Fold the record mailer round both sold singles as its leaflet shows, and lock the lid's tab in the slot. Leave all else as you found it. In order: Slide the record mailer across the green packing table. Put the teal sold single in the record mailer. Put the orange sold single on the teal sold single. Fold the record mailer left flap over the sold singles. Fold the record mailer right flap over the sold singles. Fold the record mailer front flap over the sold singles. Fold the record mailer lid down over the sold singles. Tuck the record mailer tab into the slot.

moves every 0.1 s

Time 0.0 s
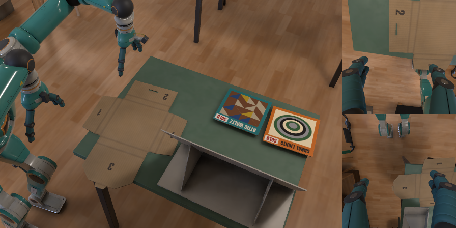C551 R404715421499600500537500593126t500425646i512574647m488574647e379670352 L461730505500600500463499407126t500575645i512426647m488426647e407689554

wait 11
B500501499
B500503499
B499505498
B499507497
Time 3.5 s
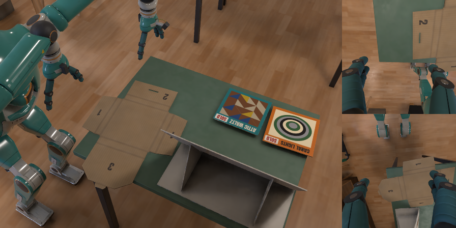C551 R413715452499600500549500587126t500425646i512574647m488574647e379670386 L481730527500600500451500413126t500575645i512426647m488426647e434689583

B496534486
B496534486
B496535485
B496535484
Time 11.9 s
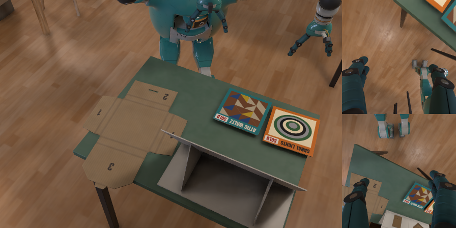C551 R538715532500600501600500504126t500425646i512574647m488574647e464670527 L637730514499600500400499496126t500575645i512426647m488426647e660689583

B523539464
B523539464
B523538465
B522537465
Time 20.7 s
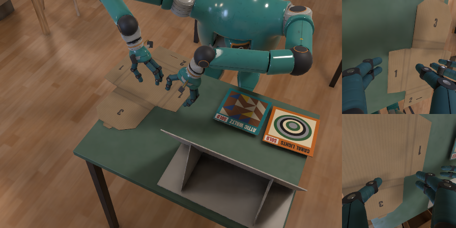C551 R484749496529593477582463456073t500454646i512544647m488544647e436695581 L511748477464592514421462548073t500545646i512456646m488455647e604695465

R561494486501499499500 L563495489
R560497486501499498500 L563496489502499499500
R561497485501499498500 L564498489
R561498485501499499500e515503442 L563499489502500498500
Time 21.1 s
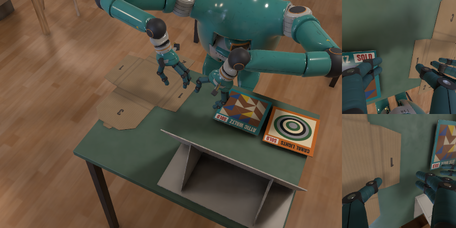C551 R511747490531593479582463456073t500454646i512544647m488544647e438698559 L539746472465592515420462546073t500545646i512456646m488455647e631695462

R561499485501499499500e522499441 L563500488502499498500
R561500486501499499500 L563501489
R561501486501499499500 L564502489501499499500
R561503485 L563503489
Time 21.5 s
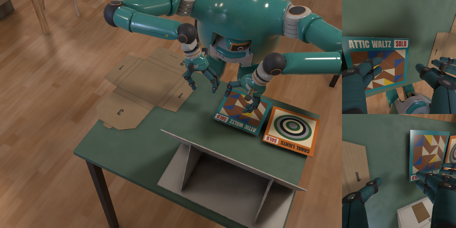C551 R537747484532593481582463457073t500454646i512544647m488544647e450698533 L566747467465593515418462544073t500545646i512456646m488455647e657696468

R558505485500499499500e540501453 L560505489502500499500
R547507489500499499500e534502465 L549507492502499498500
R534508492501499499500e526502476 L535508494
R518506496 L519506497
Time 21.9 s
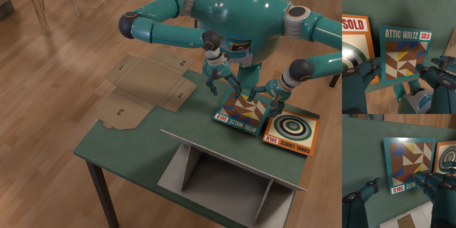C551 R556750480533593483583463457073t500454646i512544647m488544647e465699517 L585750464466593517418462542073t500545646i512456646m488455647e675696479

R508503498 L509504498
hold
hold
hold
R493503505 L496511503
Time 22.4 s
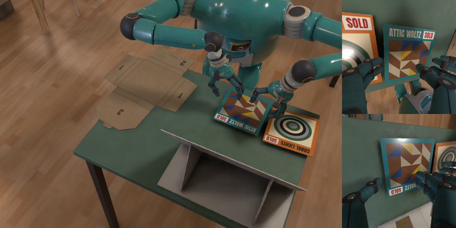C551 R557751480533593483582463457073t500454646i512544647m488544647e467699515 L586750464467593517417463542073t500545646i512456646m488455647e676696480

R487507509 L493521506
R489509506 L495521505
R496510502 L498516502
R500510500 L500509500
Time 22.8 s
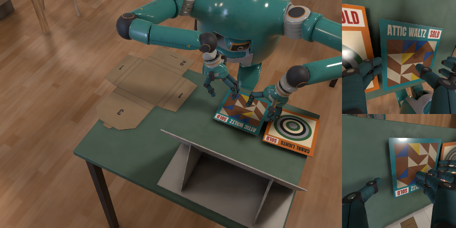C551 R553754482533593483582463457073t500454646i512544647m488544647e463701518 L584758466467593517417463542073t500545646i512456646m488455647e675699478

R501510500 L499503501
R501510500 L491500505
R502510500 L484500508e488498492
R502509499 L490502504
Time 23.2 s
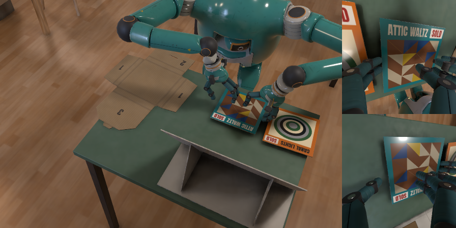C551 R554759482533593483582463457073t500454646i512544647m488544647e463704517 L581759467467593517417463542072t500545646i512456646m488456647e673699476

R502507499 L501503499
R503503498 L504503498
R504502498
R504501497 L498501501
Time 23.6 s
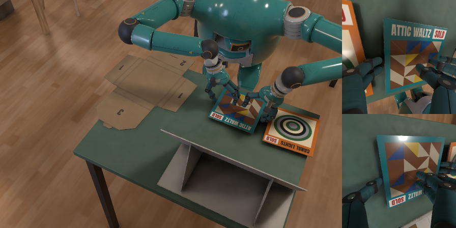C551 R555761482533593483582463457073t500454646i512544647m488544647e464705516 L581760467467593517417463542072t500545646i512456646m488456647e673699477

R505500497 L496501502
R506499497 L495500503
R506499497 L495499503
R504496498e504494498 L496496502
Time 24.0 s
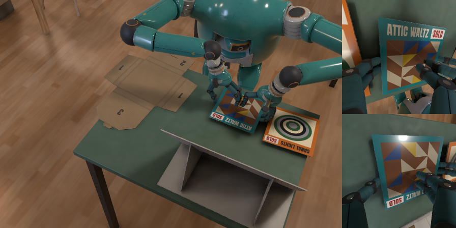C551 R557761480533593483583463457076t500451646i512544647m488544647e466705515 L580760468467593517417463542075t500545646i512453646m488453647e671699476

R501492500t500505500 L496493503m500503500
R491487505t500507500 L487488507i500504500m500505500
R479484511 L475485512501501501500i500505500m500506500
R467486516499501499500t500508499 L463486516i500506501m500507500
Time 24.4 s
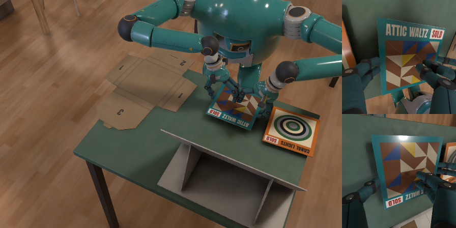C551 R553756483532593483583464457077t500450646i512544647m488544647e463702518 L575756471467593517417463543076t500545646i512452646m488452646e668698473

R460490520t500509499 L456489520500501501500i500507501
R457493522500501499500t500510499 L453493522i500508501m500508500e456495481
R457494522t500510500 L452495523500501501500i500508500m500509500e452495483
R457496522t500511500 L451496523i500509500e450495486
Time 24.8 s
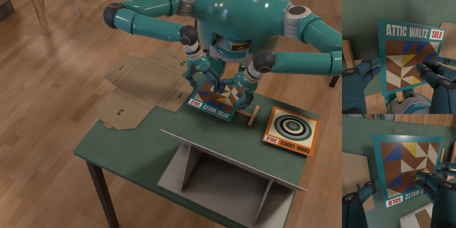C551 R534753492533593482582463456076t500451645i512544647m488544647e448700536 L556753479468593517418463544076t500545646i512453647m488452646e650697465

R457497522500501500500t500511500e474493553 L451496523501501501500m500510500
R457497522t500512500 L451496523501502501500i500510500
R458498522500501499500t500512500 L451497523i500510499m500511500
R457500522t500513500 L451499524500501502500i500511499
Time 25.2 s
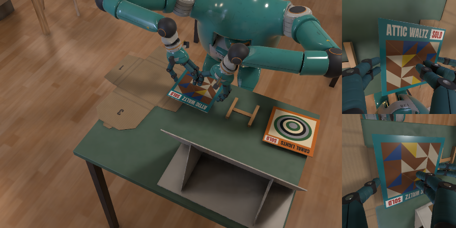C551 R514752501532593482581463454076t500451645i512544647m488544647e438698560 L537752488469593518418464545075t500545646i512453647m488453646e628695462

R457499522 L451499524500501502500m500511500
R458499522t500514500 L451499524m500511500
R458500521499501499500t500514500 L451500523i500510500m500511500
R457501521t500515500 L450501524500501502500m500512500
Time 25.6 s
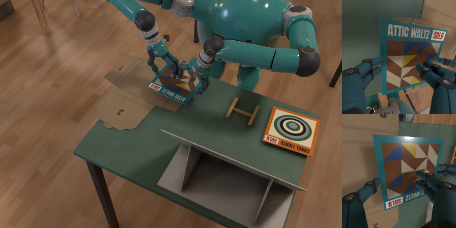C551 R495752511532593482580463453075t500452645i512544647m488544647e437693586 L517752497469593518419464546074t500545646i512455646m488454647e607695464

R458502522500501499500t500515500 L451501524i500511500e452499516
R458502521t500515500 L451502524501502502500
R460504520t500515500e512495535 L452503523m500513500
R468506516499501500500t500515500e510498526 L460505520m500513499
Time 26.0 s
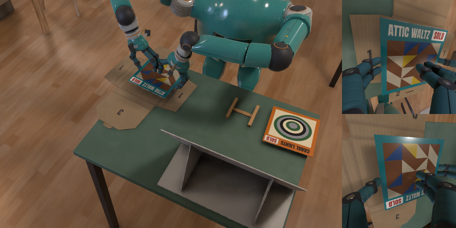C551 R475753520532593482580463452074t500453646i512544647m488544647e442689605 L498753506469593519420464548074t500545646i512455646m488454647e587696471

R478506511 L471506516
R489504506t500516499 L481504511500501502500
R497502502 L489501506m500513499
L494499504i500511500
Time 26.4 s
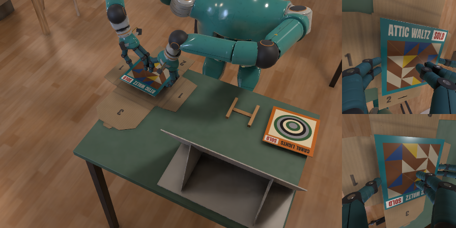C551 R468755524531593481580464452073t500454646i512544647m488544647e445688610 L490755510470594518420465549073t500545646i512455647m488455646e579698476

Rt500516499
hold
hold
R504509495 L497507502m500513500
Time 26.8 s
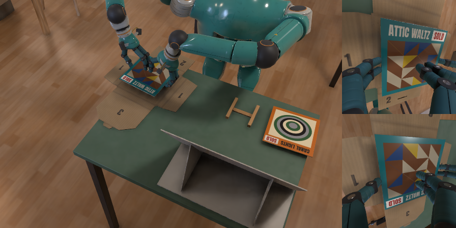C551 R468755524531593481580464452073t500454646i512544647m488544647e445688610 L490756510469593518420464549073t500545646i512456647m488455646e579698476

R504517492 L499515500
R504516493499500498500t500516498 L499515500
R504510496 L498509502m500514499
R502505500t500516498 L499503502
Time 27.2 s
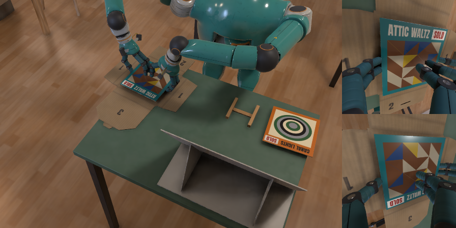C551 R468761523531593481579464451071t500456645i512544647m488544647e443688607 L491761509469593518420464548072t500545646i512456647m488456647e580701475

R499501501 L501500501i500510499m500513499
R497499502t500514499 L503499499
R497497502t500511499 L504497498
R497493502t500507500 L504492498501500501500i500505500m500507500
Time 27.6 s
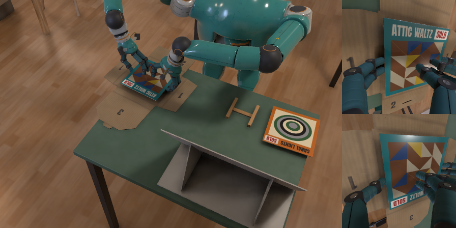C551 R466761524532593481579463452063t500464645i512544647m488544647e444688608 L493761508469593519421463548066t500545646i512463646m488463646e582701473

R498487501t500503500 L505486497i500502500m500504500
R509480496500499500500t500500501 L514479493i500499500m500501500
R523476488t500497500 L525476488500499500500i500494500m500499500
R539478480500498500500t500491500 L540478480500498500500i500492501m500493501
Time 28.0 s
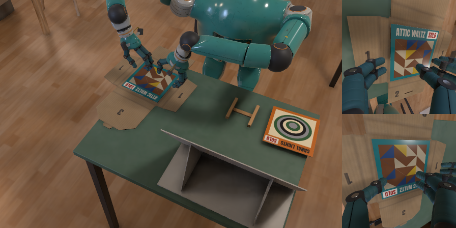C551 R472752521532593481580463453063t500464645i512544647m488544647e444688607 L501751504468593519420463547066t500545646i512461646m488465646e589697470

R549483474t500490500 L551483475500498500500m500491501e554488481
R554488471500499500500t500492500 L556488473501498500500i500496500m500492500e560492483
R555491470500498500500 L557491473e561497487
R555493470t500498500 L557494473500499499500e562498492
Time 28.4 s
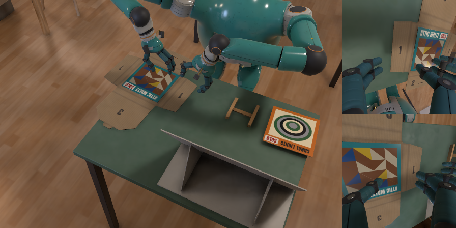C551 R496747508532593482581463455072t500456645i512544647m488544647e437693587 L525746492466592518419462545072t500545646i512456647m488456647e614693463

R556494470500499499500 L557494473500499499500
R555496471500499499500e506508429 L557497473501499499500
R555497470499498499500e515504429 L557498473500498499500
R555498470e522503431 L558498473500498499500
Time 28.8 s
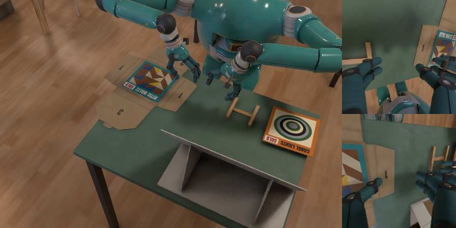C551 R520745496533593483582463457072t500455645i512544647m488544647e439697555 L550745480466593517418462543073t500545646i512456646m488456647e641694464

R555499471500499500500e529503433 L557498473
R555500471500498500500e535501438 L557500473500499499500
R555499471 L557501473500498499500
R556500471499498499500 L558501473
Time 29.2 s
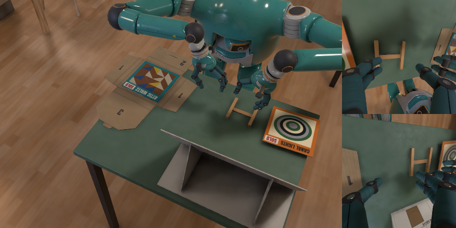C551 R544745483533593484583463458072t500455645i512544647m488544647e454697528 L575745468466593516417462541073t500545646i512456646m488456647e665695473

R556501470 L558501473500499500500
R555502470499499500500e550499460 L557502473500498500500
R555502470499498500500e552496466 L557502473500498499500
R555503471 L558503473
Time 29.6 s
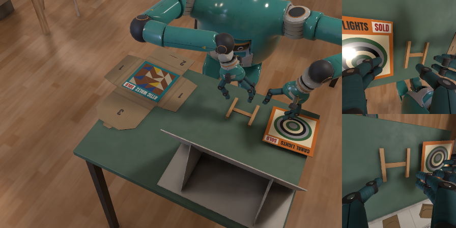C551 R569746471533593485584463461072t500455645i512544647m488544647e476697510 L600745457466593516416462539073t500545646i512456646m488456647e682695486

R555504470499499499500 L557504473500499499500
R555505470499498499500 L556506473500498500500
R553506471 L555507474500498500500
R543507477499499500500e547504491 L545508480
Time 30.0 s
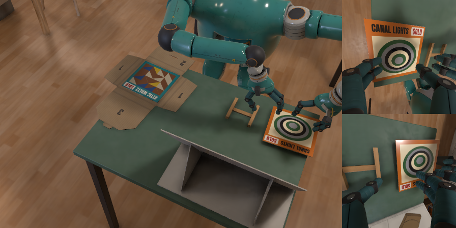C551 R592748459534593486585463462072t500455645i512544647m488544647e501700500 L624748445465592515415462537073t500545646i512456646m488456647e690695495

R531508483499499500500e534503496 L532509485500499499500
R517506489499499499500e519504498 L518506491
R507503495e508502499 L508502496500499499500
L502501499
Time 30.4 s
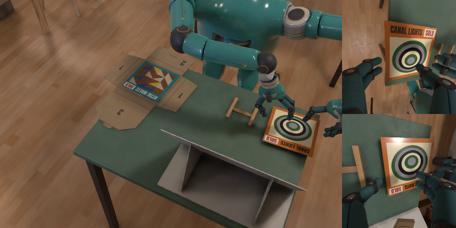C551 R599751455534593485585463464072t500455645i512544647m488544647e512701499 L631750442465593515415462536073t500545646i512456646m488456647e691695497

hold
R499500499
hold
R500501500 L499501500
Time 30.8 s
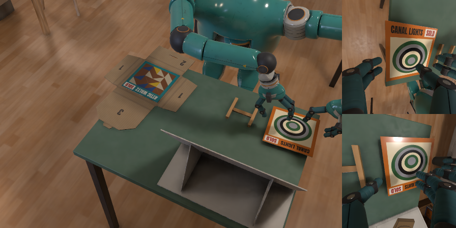C551 R599751455535593485585462464072t500455645i512544647m488544647e512701499 L631751442466593515415462536073t500545646i512456646m488456647e691695497

R501511502 L498511498500501500500
R502522503500501500500 L496521496
R502523501 L496522497
R502518500 L497517499
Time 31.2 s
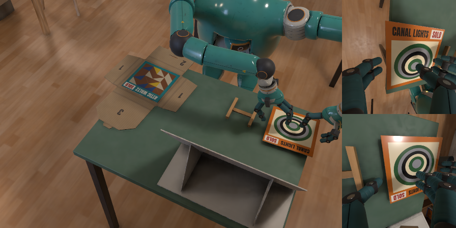C551 R599758455534593485585462463072t500455645i512544647m488544647e512705498 L629758441466593515415462537073t500545646i512456646m488456647e690696495

R503511499 L497510502
R505505498 L495505502
R506501497 L494501503
R506500497 L494500503
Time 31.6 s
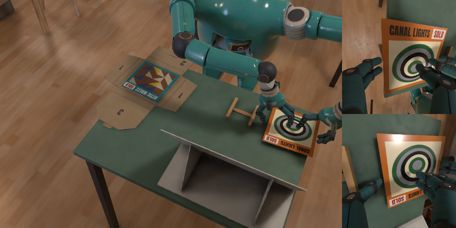C551 R601761455534593485585462463072t500455645i512544647m488544647e514707498 L627760442466593515415462537073t500545646i512456646m488456647e690697494

R506499497 L494500502
R506499498 L494499502
R504496499 L495496502
R501492500 L495493502i500503500m500503500
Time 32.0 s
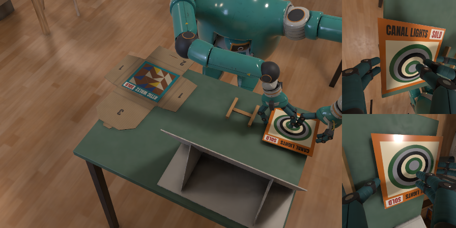C551 R603760454534593485585463463077t500450645i512544647m488544647e516707498 L625759442466593515415463537076t500545646i512452646m488452646e689697494

R490488505t500505500 L487489506500501501500
R478487512500501500500t500507501e473487502 L475486511i500505501m500506501
R467488518500502500500 L463488517500502500500i500506501e492497491
R461491521t500508501 L457491521500502500500m500507501
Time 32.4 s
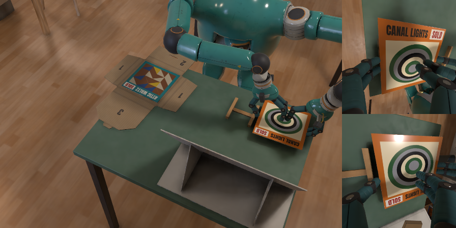C551 R592755460533593484585463461077t500450646i512544647m488544647e506702499 L614754448467593515415463538076t500545646i512452647m488452647e688696492

R458494523500501499500t500509500 L454493522500502501500i500507500m500508500
R457496523500502499500t500510500 L453496522i500508500
R457497523t500511500 L452496523501502501500m500509500
R458497523501501499500e455497519 L452496523i500508500
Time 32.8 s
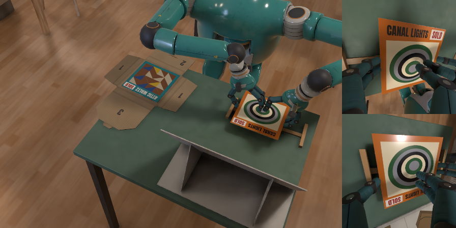C551 R573753469533593483584463460076t500451646i512544647m488544647e485701505 L595752457467593516416463540075t500545646i512453647m488453647e681697485

R458497523501501499500t500512500e457496522 L452497522m500509500e475498478
R457497523500501500500t500512499e458497525 L452498523500502501500i500509500e472499477
R458498523500501500500t500513499e460499527 L453498523m500510499e469501477
R459499523501502499500e461499531 L453498523501502501500i500509499m500511499e466502477
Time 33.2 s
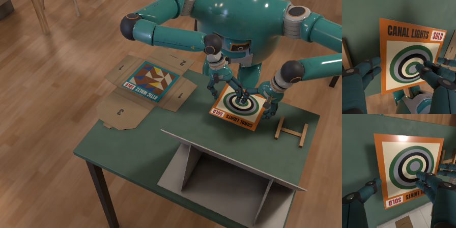C551 R554752479533593483583463458074t500453645i512544647m488544647e467700515 L576752466468593516417464542074t500545646i512454647m488454647e670697475

R458498523t500512499 L452498524501502502500i500509499e462502478
R458498522500501499500 L451498524i500509499m500511499e460500480
R459499523500501500500 L451499524500501502500e457498482
R459499523499501500500t500513500 L452499523500502501500i500509500
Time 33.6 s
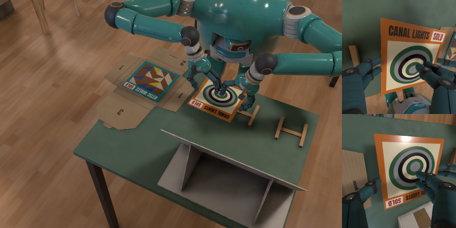C551 R535752489532593483582464456074t500453645i512544647m488544647e451699532 L557751475468593517418464544073t500545646i512455646m488455646e653697467

R459499522500501499500 L452499524501502501500m500511500
R459500522500501499500 L452499523501502502500
R459500522500501499500 L451499524
R459500522500502499500t500513499 L451499524500501502500m500511500e449496497
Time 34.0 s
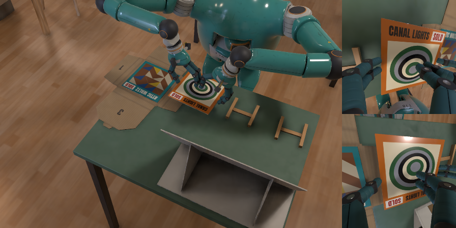C551 R516752499532593482581464454074t500453646i512544647m488544647e440698554 L538751484469593518419464546073t500545646i512455646m488454646e633697462

R459500522t500514499 L451499524
R459500523499501499500 L452500524501502502500m500512500
R459500522499501499500 L452500524501502502500
R459501522499501499500 L451500524m500513500
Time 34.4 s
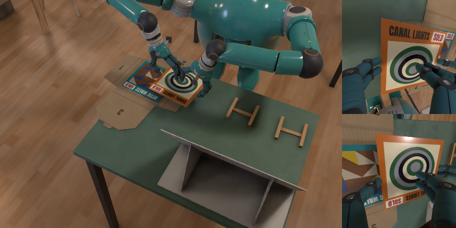C551 R497752509532593481580463452073t500454645i512544647m488544647e436695580 L519752493469593519420464548073t500545646i512455646m488454646e612696463

R459502522500501499500t500514499 L451501524500502502500
R459502522500501499500 L451501525e451500516
R459502521499502499500 L452502525501501502500e453499519
R461504521e513492537 L453503524501501502500m500514500e456503521
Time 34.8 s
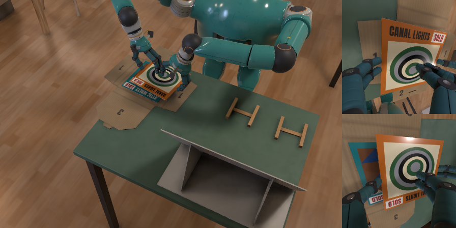C551 R478753519531593480578463450073t500454645i512544647m488544647e441689601 L500753503470593520421464549073t500545646i512456646m488454646e592696469

R469505517500501500500 L461505520
R479506512500501500500 L471505515500501502500
R489504506 L482503510i500509501
R496502502499500499500t500515499 L490501506501501502500
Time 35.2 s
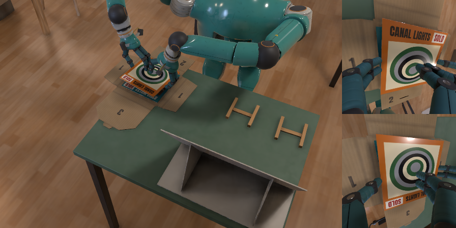C551 R468755524530593480578464449073t500454645i512544647m488544647e444688609 L490755507470593519422464551073t500545646i512456647m488455647e580698475

Lm500515500
L496499503m500515499
hold
Li500508499
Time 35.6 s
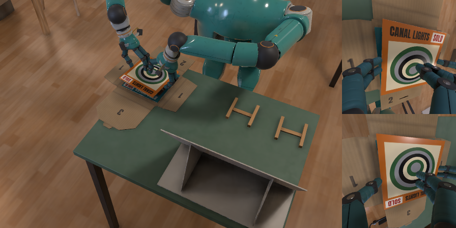C551 R468755524530593480578464449073t500454645i512544647m488544647e445688610 L490755507470593520422464551073t500545646i512456647m488455647e580699475

R504501498 L497501504
R503508496499496499500 L499507506501497501500
R502515494499493499500t500515500 L500514509501494501500
R503515495 L499514507501495502500
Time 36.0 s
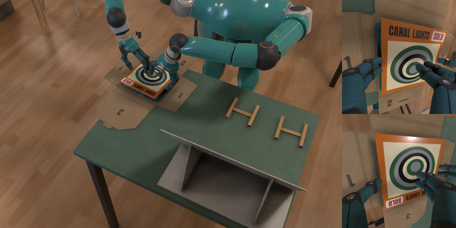C551 R468759523531593482581464453073t500454646i512544647m488544647e444688608 L491759509469593518419464547073t500545646i512456647m488455647e580699475

R503510497 L498510504
R502505500t500516499 L500503502i500508499
R499502502 L502501500m500514499
R497500502 L503500499
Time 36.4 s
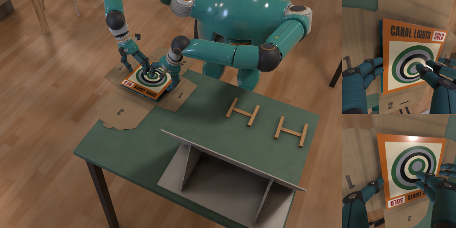C551 R466761523532593481581463454068t500459646i512544647m488544647e443689607 L492761508468593518419463546069t500545646i512459646m488459646e581700474

R496498502500500499500 L506497498i500504500m500511499
R495492501501501497500t500508499 L515490497502501504500i500502500m500508499
R492486499502502496500t500503499 L527484495504502507500i500499501m500505500
R484487496503503496500t500496500 L542486493505503508500i500495501m500498501
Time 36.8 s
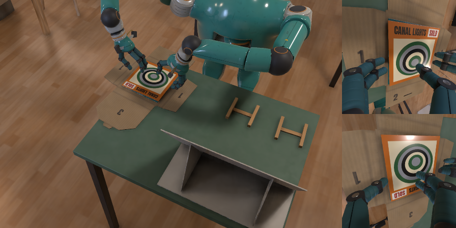C551 R463757523535592482578461451060t500467645i512544647m488544647e444688608 L500756507462590522423456546064t500545646i512461646m488467646e590700469

R478492495504503496500t500489501 L550492493506503508500i500494501m500491501
R480500496503502497500t500489501 L544500494505503507500m500490501e554508483
R487506497503502497500t500492500 L531505496504502506500i500497500m500492500
R492505499t500496500 L518505498503502504500
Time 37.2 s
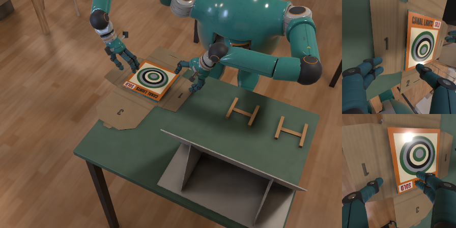C551 R456757522539591486574460447071t500456646i512544647m488544647e442690604 L517756505454584529430445545072t500545646i512456647m488457647e613703461

R496502499 L508503498
hold
R500501500
L500500500
hold
